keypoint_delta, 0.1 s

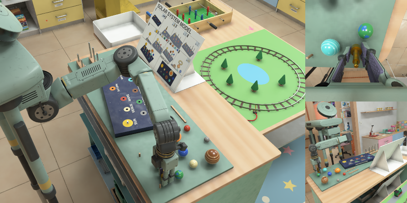R 40 990 646, 0 100 0, 52 0 -86, 28. Base. Camera 1029, 0 69 73, 100 0 0

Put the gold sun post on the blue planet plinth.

R497464505514500476486500524 B500500500
